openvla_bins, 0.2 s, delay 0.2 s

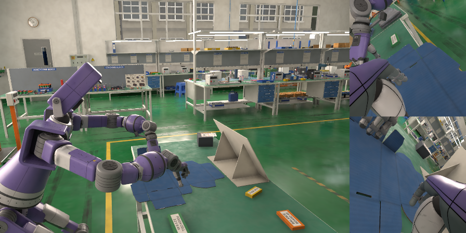R 45 330 1286, 33 90 28, 21 -37 91, 36, tips 16 12 113, 15 82 116, 6 43 74, -10 40 66. L -127 273 1452, 2 97 23, -31 -21 93, 96, tips 15 13 123, 21 -105 124, 4 -106 125, -12 -107 121. Base. Camera 691, -2 -97 -24

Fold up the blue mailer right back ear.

134 135 129 128 132 126 64 128 127 125 128 130 128 128 128 128 128 127 128 129 143 132 128 128 128 255 128 128 128 128 128 128 128 128 128 128 128 128 128 128 128
